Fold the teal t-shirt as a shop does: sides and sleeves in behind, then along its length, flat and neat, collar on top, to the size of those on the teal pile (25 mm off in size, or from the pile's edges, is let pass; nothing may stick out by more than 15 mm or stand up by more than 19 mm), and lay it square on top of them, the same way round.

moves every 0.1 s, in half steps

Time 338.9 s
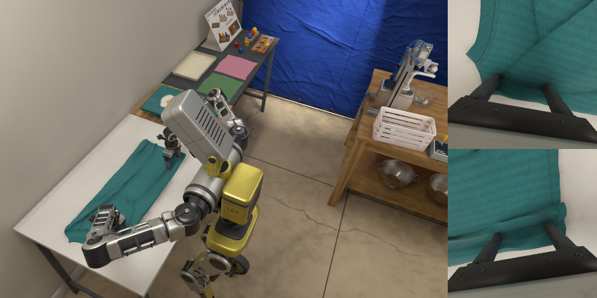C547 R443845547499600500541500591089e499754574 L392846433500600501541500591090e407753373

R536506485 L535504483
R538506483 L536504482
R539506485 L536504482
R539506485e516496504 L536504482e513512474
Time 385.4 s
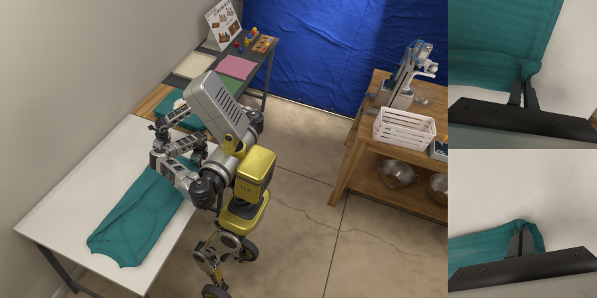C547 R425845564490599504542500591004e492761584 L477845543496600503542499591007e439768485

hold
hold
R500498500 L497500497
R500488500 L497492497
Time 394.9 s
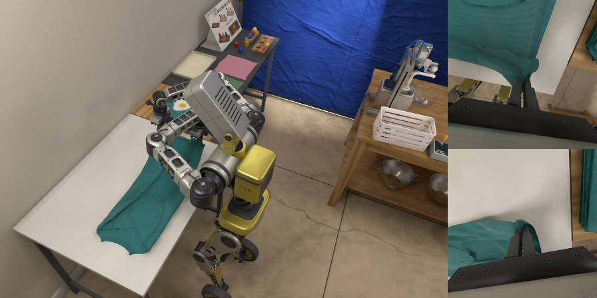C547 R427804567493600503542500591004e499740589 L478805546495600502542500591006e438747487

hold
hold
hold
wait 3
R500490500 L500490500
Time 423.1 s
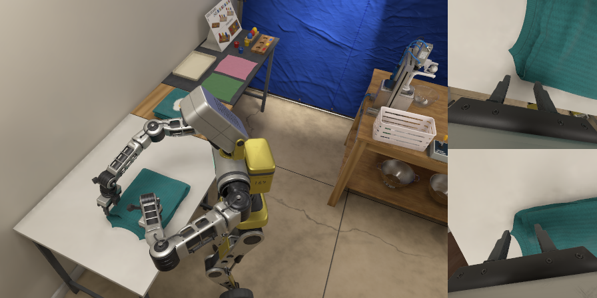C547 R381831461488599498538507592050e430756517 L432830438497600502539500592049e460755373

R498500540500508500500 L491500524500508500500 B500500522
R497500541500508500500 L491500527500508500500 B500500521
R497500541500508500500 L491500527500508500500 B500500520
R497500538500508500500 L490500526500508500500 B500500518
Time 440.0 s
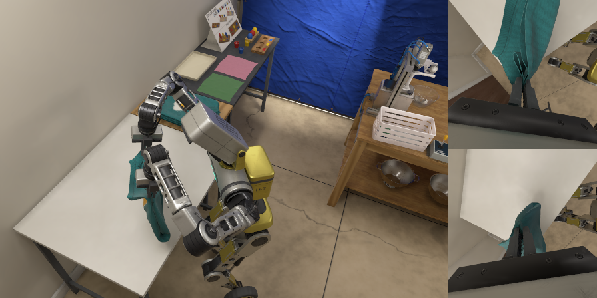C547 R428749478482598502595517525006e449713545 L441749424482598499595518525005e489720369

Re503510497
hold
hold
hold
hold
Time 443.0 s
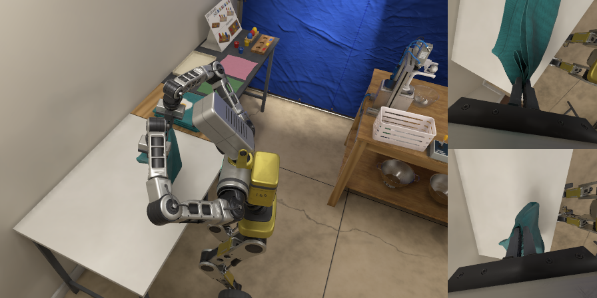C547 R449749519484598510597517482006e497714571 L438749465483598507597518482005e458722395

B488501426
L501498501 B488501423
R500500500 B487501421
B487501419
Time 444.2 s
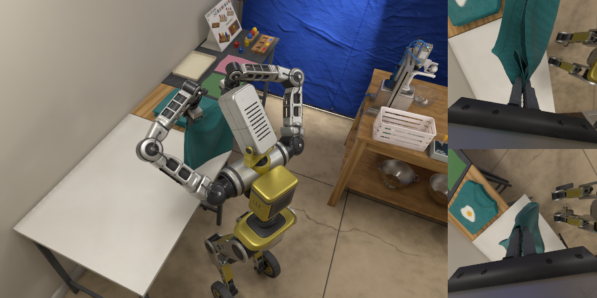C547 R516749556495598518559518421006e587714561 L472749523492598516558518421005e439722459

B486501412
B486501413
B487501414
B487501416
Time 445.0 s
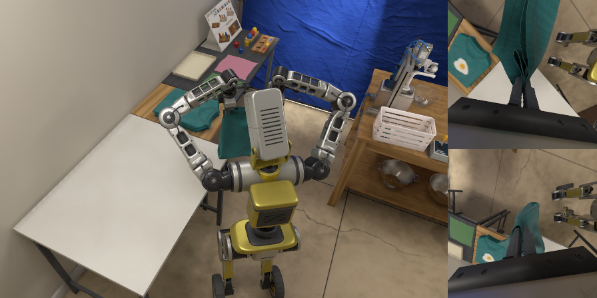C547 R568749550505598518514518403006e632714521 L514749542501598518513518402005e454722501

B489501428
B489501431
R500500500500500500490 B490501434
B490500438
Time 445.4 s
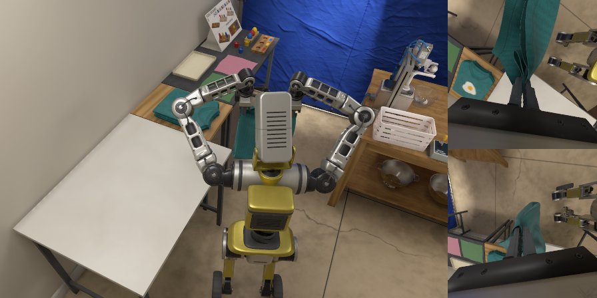C547 R587749540508598517493518402005e645714498 L533749544505598517493518402005e465722516

B491500442
L499500499 B491500446
B492501450
B493501454
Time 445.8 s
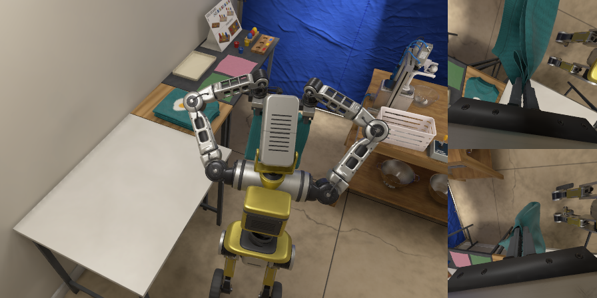C547 R601749529511598516478518404005e651714479 L548749542507598516477518404005e477722526

B494500459
R499500501 B494500464
L500500500500498500500 B495500469
B496500474
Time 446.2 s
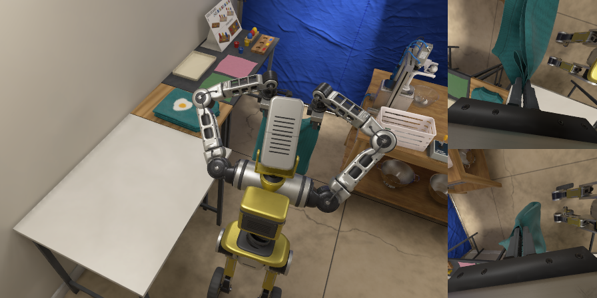C547 R609749521513598514467518407005e653714465 L558749540509598515467518407005e485722531

B497500479
B497500484
R499498501 L497498500 B498500489
hold
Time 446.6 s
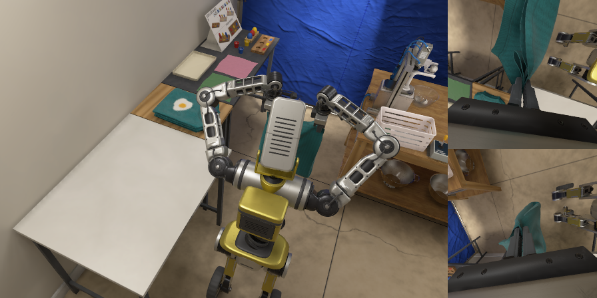C547 R613749517513598514462518409005e653714459 L562749538510598515463518409005e489722533

hold
hold
B501500500
B505500499
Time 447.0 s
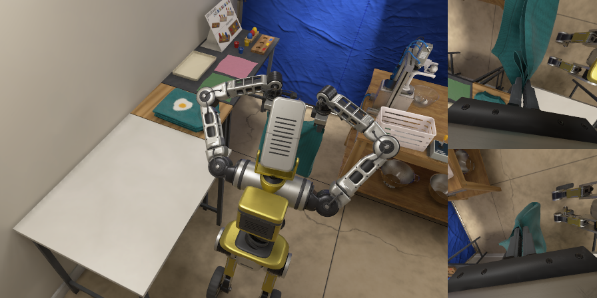C547 R613749517513598513462518409005e653714459 L562749538510598515462518409005e489722533

B513500499
B523500500
B532500500
B540500500
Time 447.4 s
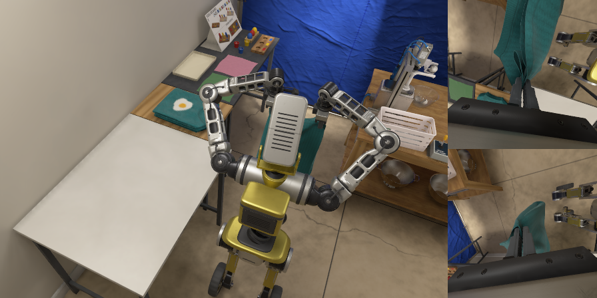C547 R616749525513598514462518409005e657714467 L565749546510598515462518409005e493722541

B547500500
B553500500
B558500500
B563500500
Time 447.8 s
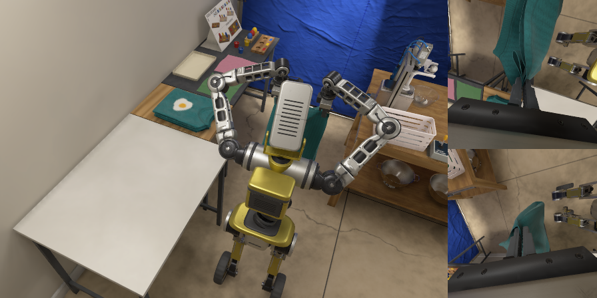C547 R624749545513598514462518409005e665714487 L574749566510598515462518409005e501722562

B567500500
B570500500
B572500500
B572500500
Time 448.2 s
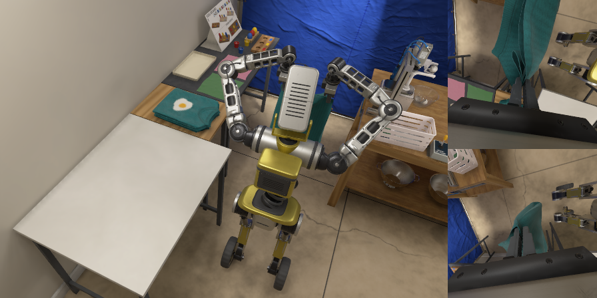C547 R636749573513598513462518409005e677714515 L585749594510598515462518409005e513722589

B571500500
B569500500
B566500500
B562500500
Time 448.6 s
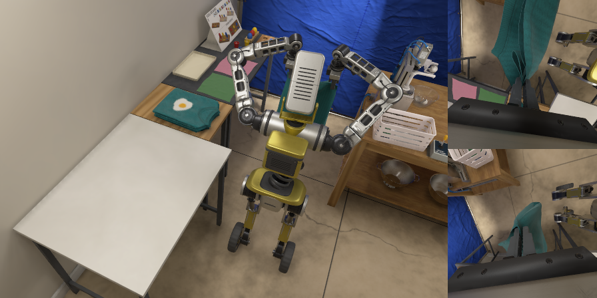C547 R647749600513598513462518409005e688714542 L597749621510598515462518409005e524722616

B558500500
B552500500
B545500500
B538500500
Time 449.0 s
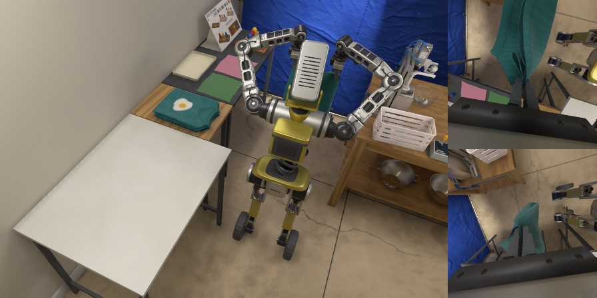C547 R656749621513598513462517409005e697714563 L605749642510598515462517409005e533722637

B530500500
B521500500
B512500500
hold
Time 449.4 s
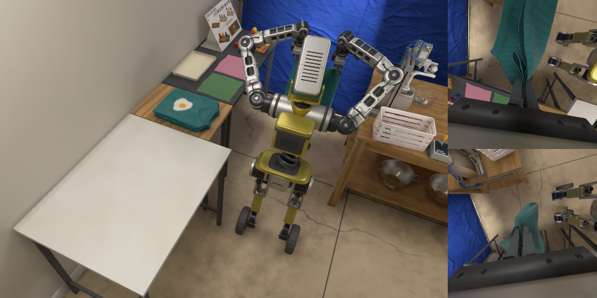C547 R660749630513598513462517409005e701714572 L609749651510598515462517409005e537722646

hold
B500500500
hold
hold
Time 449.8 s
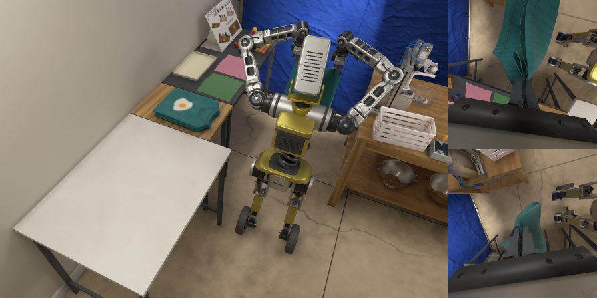C547 R660749630513598513462518409005e701714572 L609749651510598515462518409005e537722646

hold
hold
R500500500
hold
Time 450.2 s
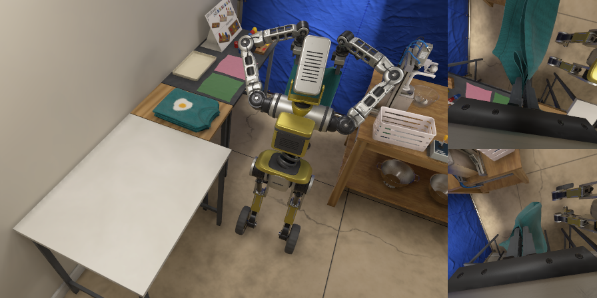C547 R660749630513598513462518409005e701714572 L609749651510598515462518409005e537722646

hold
hold
hold
hold
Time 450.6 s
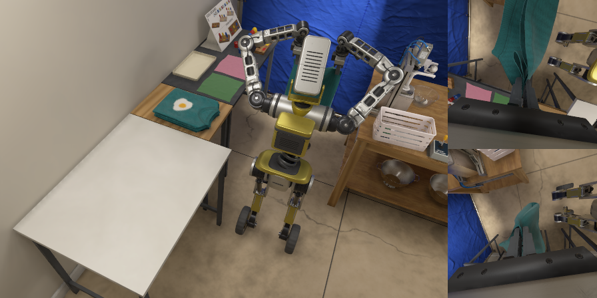C547 R660749630513598513462518409005e701714572 L609749651510598515462518409005e537722646

hold
hold
hold
hold
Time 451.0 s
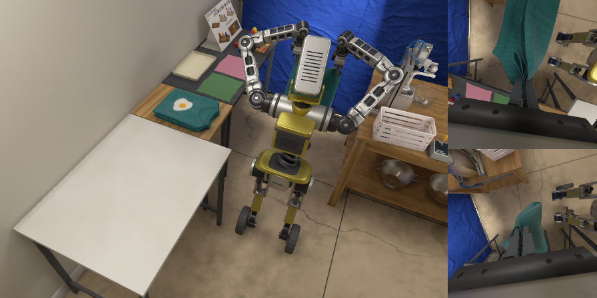C547 R660749630513598513462518409005e701714572 L609749651510598515462518409005e537722646

hold
hold
hold
hold
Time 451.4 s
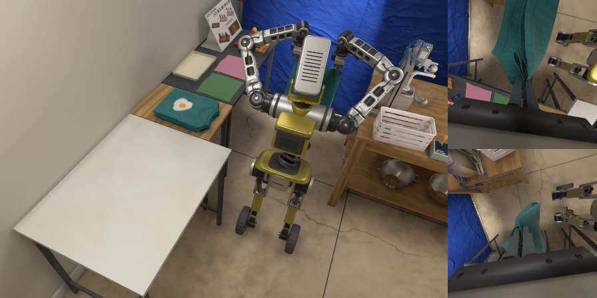C547 R660749630513598513462518409005e701714572 L609749651510598515462518409005e537722646

hold
B500500502
B502500508
B503500517
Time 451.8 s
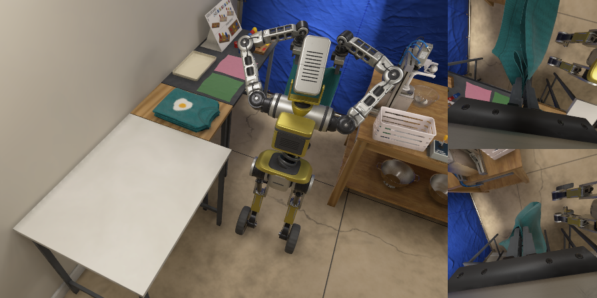C547 R659749631513598514464518409005e701714573 L608749652510598515464518409005e536722646

B505500526
R499500501 B507500535
B509500543
L499500501 B510501551
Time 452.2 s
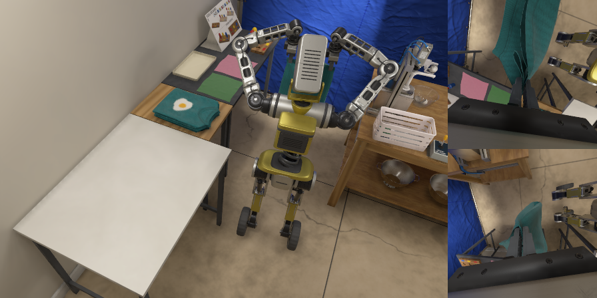C547 R651749641512598515474518405005e699714586 L598749655508598516474518405005e529722642

B511501558
L497500500 B512501564
B513501570
B514501575
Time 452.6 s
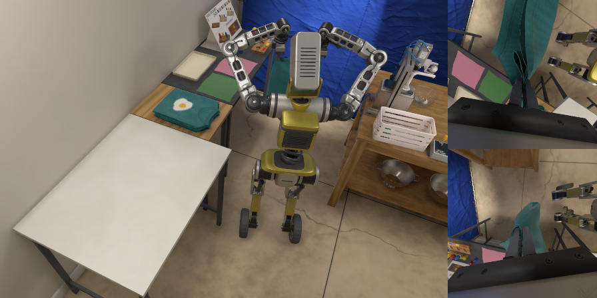C547 R635749654508598517493518402005e693714609 L580749658505598517493518402005e515722632

R497500500500498500500 B514501578
L499500499 B515501581
B516501583
B516501584
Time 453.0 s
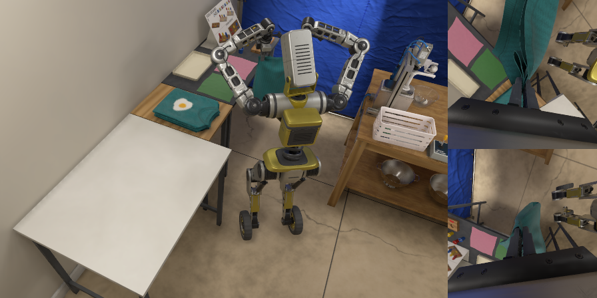C547 R612749667504598518517517403005e680714636 L558749657500598518517518403005e501722617

B516501583
B515501582
R500498500 B515501580
B514501577
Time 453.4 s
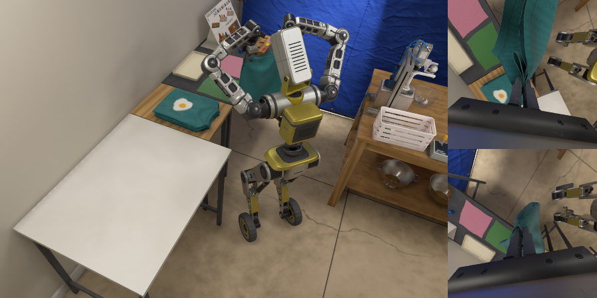C547 R587749673500598519540517410005e659714660 L536749651496598518540518410005e491722597

B514501573
B513501567
B512501561
B510501555
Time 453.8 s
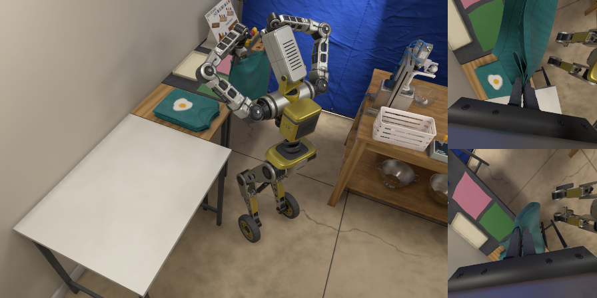C547 R565749674496598518557517419005e638714675 L521749642493598516556518419005e486722580

B509500548
R503500500 B507500540
L501498501 B506500531
B504500522
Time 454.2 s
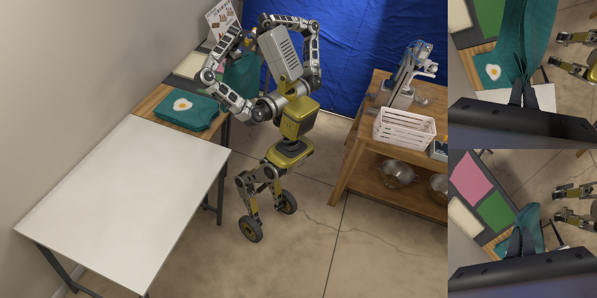C547 R554749672494598518565517426005e625714683 L513749636491598516565518426005e485722569

B503500513
L501500501
B500500501
B500500502
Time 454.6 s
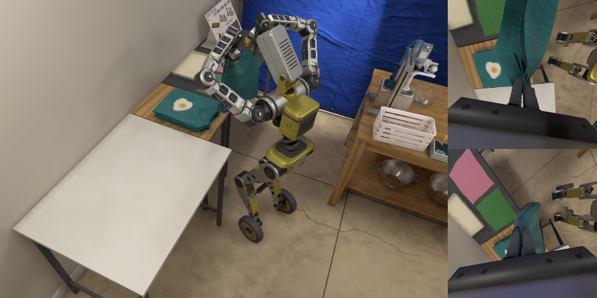C547 R552749672494598518566517427005e622714684 L512749635491598515566518427005e485722567

B501500504
B501500506
B501500507
B502500509
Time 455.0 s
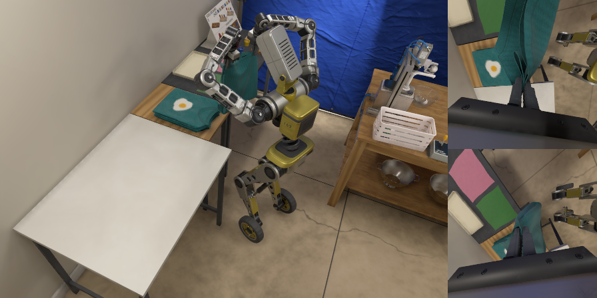C547 R550749671493598518568518428005e620714685 L510749634490598515567518428005e485722566

B502500510
R500500500 B502500511
B502500512
B503500514
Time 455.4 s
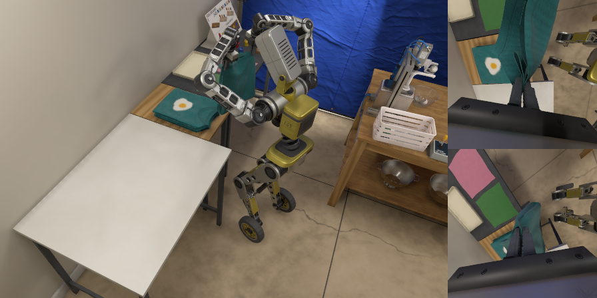C547 R547749670493598517570518431005e617714686 L508749631490598515570518431005e485722563

B503500515
B503500516
B503500516
B503500517
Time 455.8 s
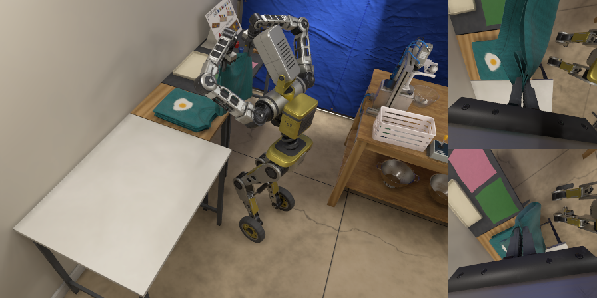C547 R542749669492598517573518434005e611714688 L505749628489598514573518434005e485722559

B503500517
B504500518
B504500518
B503500518
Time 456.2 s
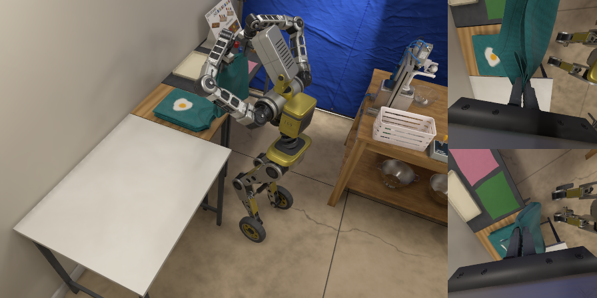C547 R536749667491598517577517438005e604714690 L502749625488598514576518438005e486722554

B503500518
B503500518
B504500517
B504500517
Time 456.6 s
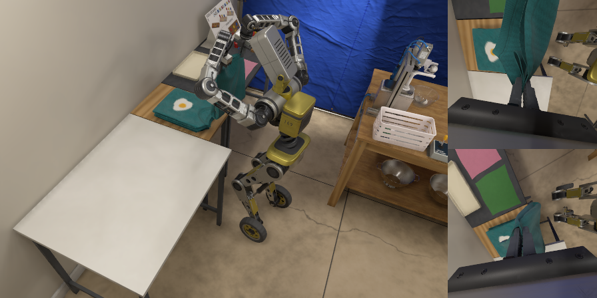C547 R531749665490598516580518442005e598714691 L499749621488598513580518442005e486722550

B503500516
B503500516
B503500515
B503500514
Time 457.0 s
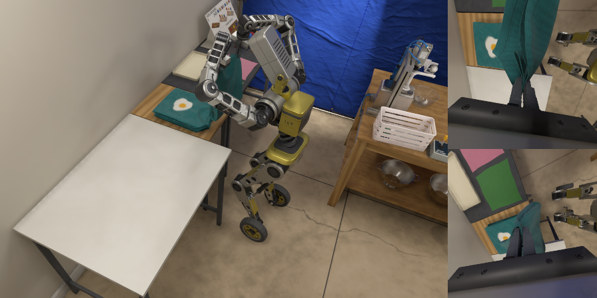C547 R527749663489598516582518446005e592714692 L496749617487598513582518446005e487722546

B502500513
B502500512
B502500511
B502500509
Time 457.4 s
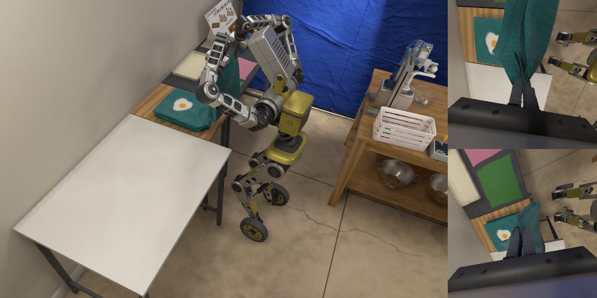C547 R523749662489598515584518449005e587714693 L495749615487598512584518449005e488722543

B501500507
B501500506
B501500505
B501500503
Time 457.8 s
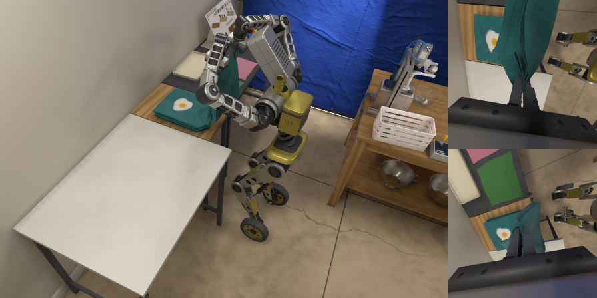C547 R522749661489598515585518450005e585714693 L494749613487598512585518450005e488722541

hold
hold
hold
hold
